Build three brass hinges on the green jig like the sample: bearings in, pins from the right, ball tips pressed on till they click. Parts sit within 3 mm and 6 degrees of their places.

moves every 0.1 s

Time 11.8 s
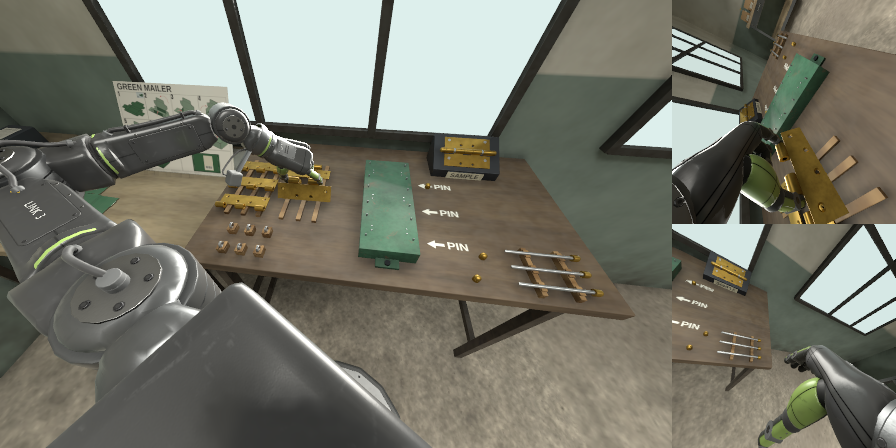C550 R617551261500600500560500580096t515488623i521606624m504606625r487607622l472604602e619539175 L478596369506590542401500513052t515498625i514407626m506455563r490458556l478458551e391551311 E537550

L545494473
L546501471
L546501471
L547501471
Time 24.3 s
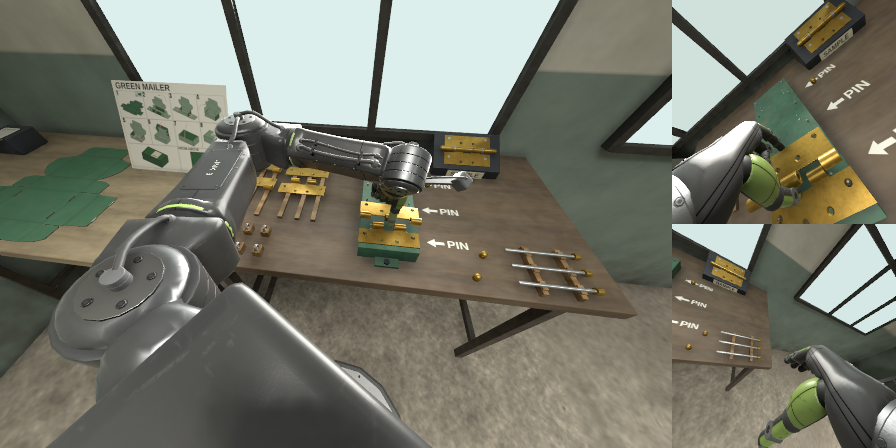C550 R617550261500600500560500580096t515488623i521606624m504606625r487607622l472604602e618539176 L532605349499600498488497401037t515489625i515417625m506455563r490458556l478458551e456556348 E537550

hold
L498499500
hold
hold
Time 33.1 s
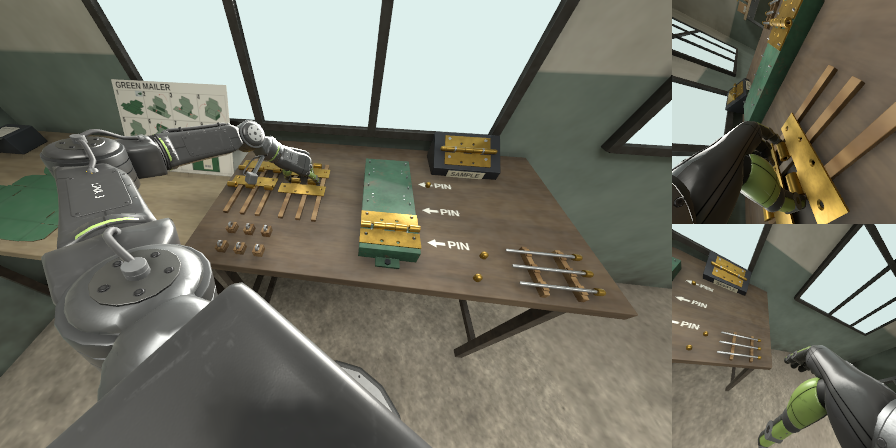C550 R617550261500600500560500580096t515488623i521606624m504606625r487607622l472604602e619539175 L471619397505591542401500513051t516498625i515407626m506456570r490460562l479460556e402555325 E537550

Lt501467497m500500497r500500497l500500498
Lm500500497l500500498
Lm500500497r500500497l500500498
L500496499
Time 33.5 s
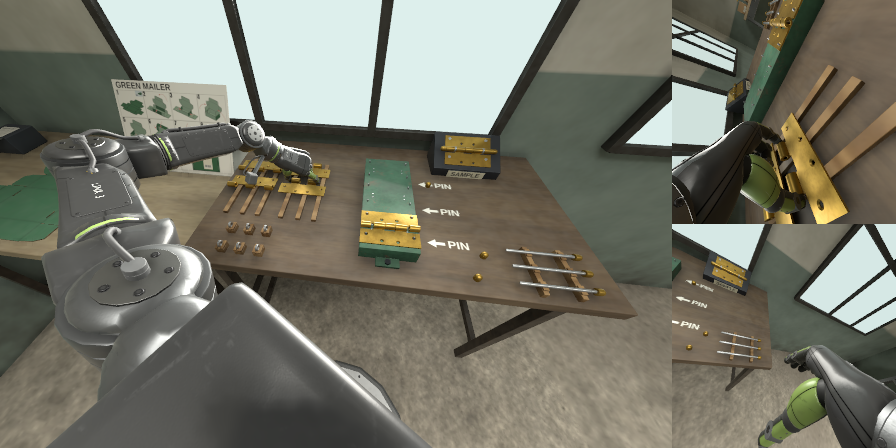C550 R617550261500600500560500580096t515488623i521606624m504606625r487607622l472604602e619539175 L471619397505591542401500513051t515498625i516407626m506456566r491460559l479460553e402555325 E537550

L500485499m500500497r499499498l500499498
L500472499
L502459498
L506451496m500499499r500499499l500499499
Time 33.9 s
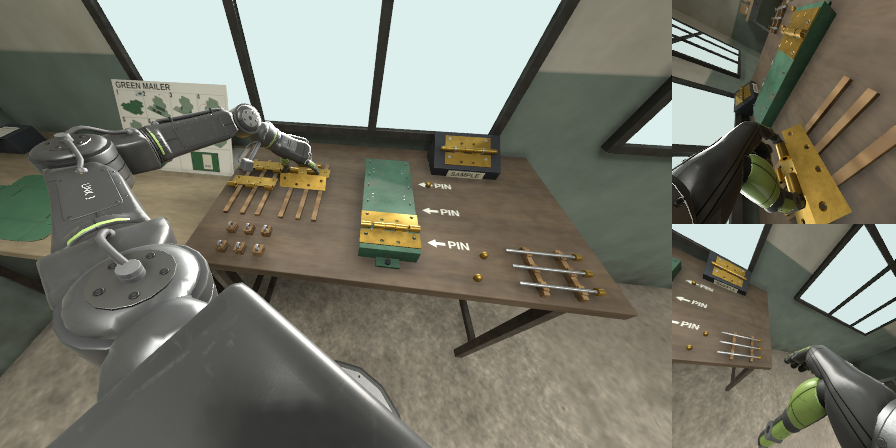C550 R617550261500600500560500580096t515488623i521606624m504606625r487607622l472604602e619539175 L472606397506591542401500513051t515498625i516407626m506456564r490459557l479459551e401553324 E537550

L518455490
L530466484
Re500501500 L541481480r500499499e510496510
L545493478
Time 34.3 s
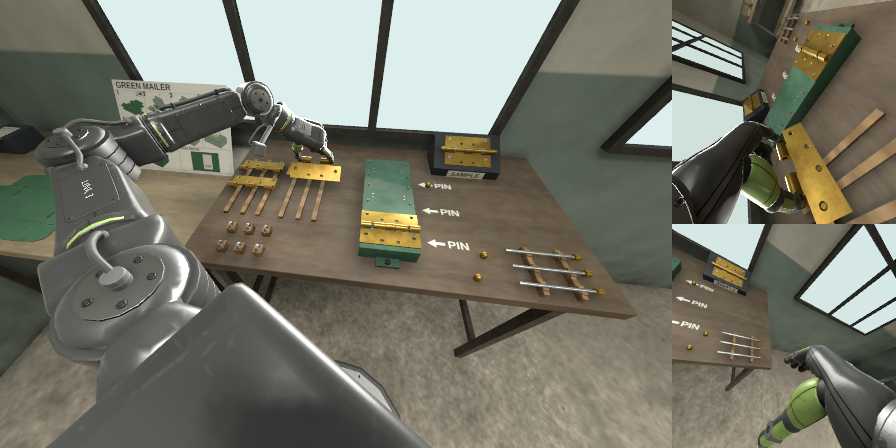C550 R617550261500600500560500580096t515488623i521606624m504606625r487607622l472604602e619539176 L486595391505591542401500513052t515498625i516407626m506455563r490458556l478458551e403552326 E537550

L548499477
L547501476
L547500477
Re500500501 L547501477e525498518
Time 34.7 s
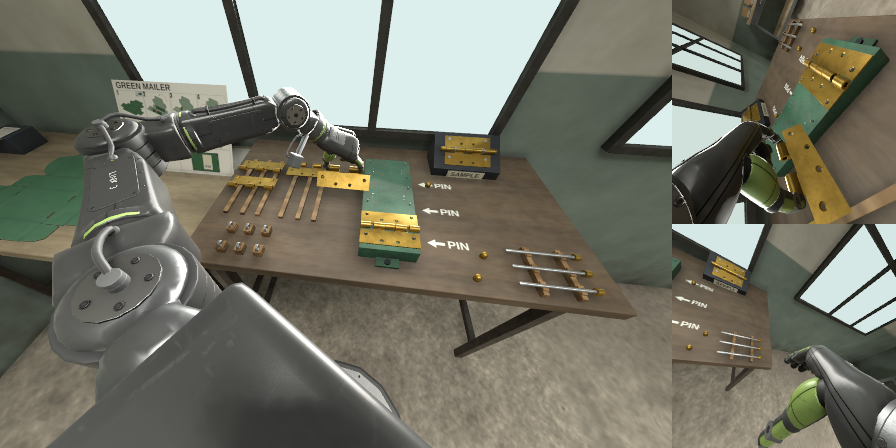C550 R617550261500600500560500580096t515488623i521606624m504606625r487607622l472604602e619539176 L506596381505591542401500513052t515498625i516407626m506455563r490457556l478458550e411552333 E537550

L547501476e528497518
L547500476e531498518
L546501476e534500518
L544500478e535500516
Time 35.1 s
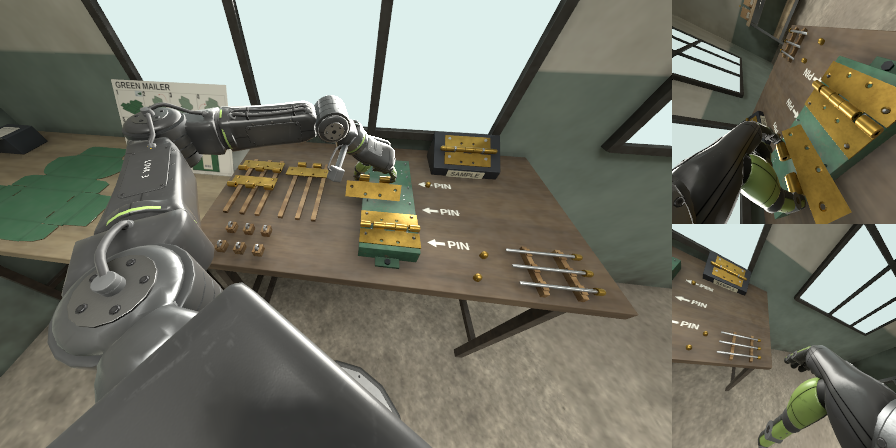C550 R617550261500600500560500580096t515488623i521606624m504606625r487607622l472604602e619539176 L526597371505591542401500513052t515498625i516407626m506455563r490457556l478458550e425551341 E537550

L535500482e530500512
L524499487e520498507
L511499493
hold
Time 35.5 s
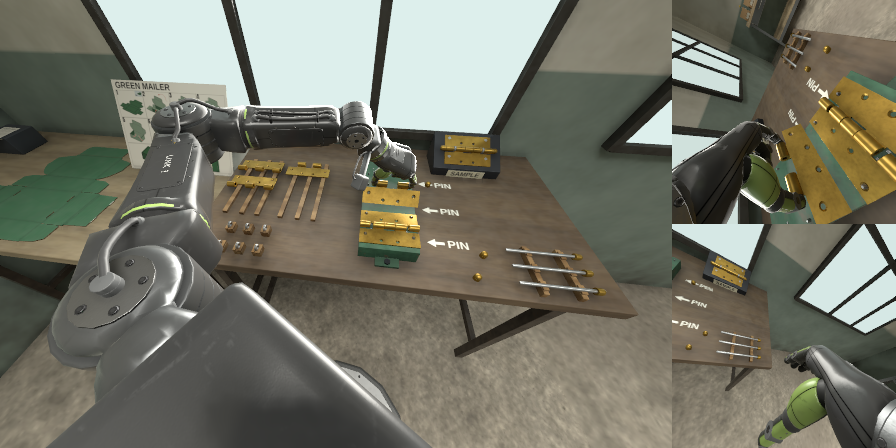C550 R617550261500600500560500580096t515488623i521606624m504606625r487607622l472604602e619539176 L535597367505591542401500513052t515498625i516407626m506455563r490457556l478458550e434551345 E537550

hold
hold
hold
hold
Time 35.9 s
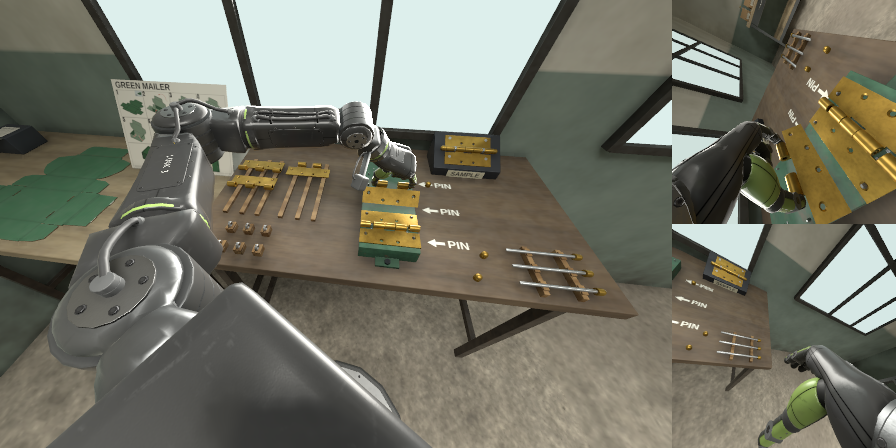C550 R617550261500600500560500580096t515488623i521606624m504606625r487607622l472604602e619539176 L535597367505591542401500513052t515498625i516407626m506455563r490457556l478458550e434551345 E537550

hold
L498498500
hold
hold
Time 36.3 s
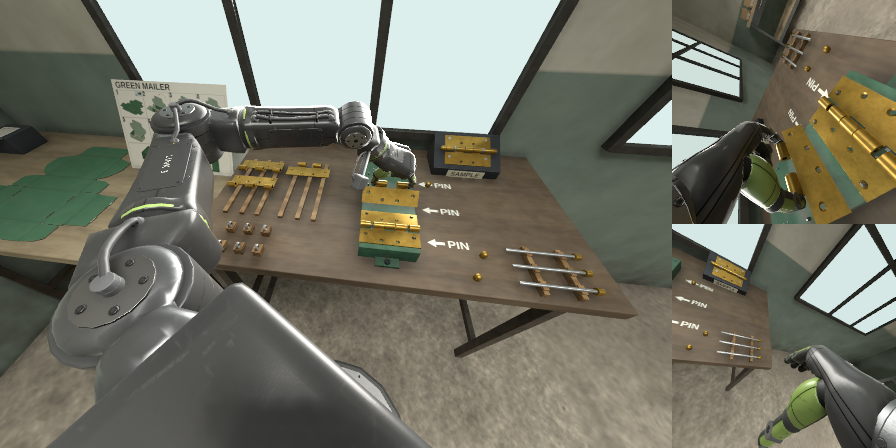C550 R617550261500600500560500580096t515488623i521606624m504606625r487607622l472604602e619539176 L535597367506591542401500513052t515498625i516407626m506455563r490457556l478458550e434551345 E537550

hold
L501508500
L502516502
L501517506
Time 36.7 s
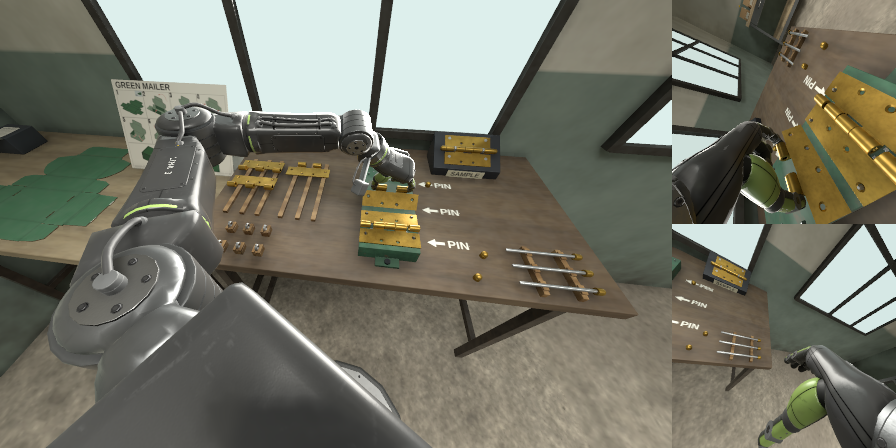C550 R617550261500600500560500580096t515488623i521606624m504606625r487607622l472604602e619539176 L536602368505591542401500513052t515498625i516407626m506455563r490457556l478458550e435552345 E537550

L501512510500499500500
L500511509
L500512507
L500513504
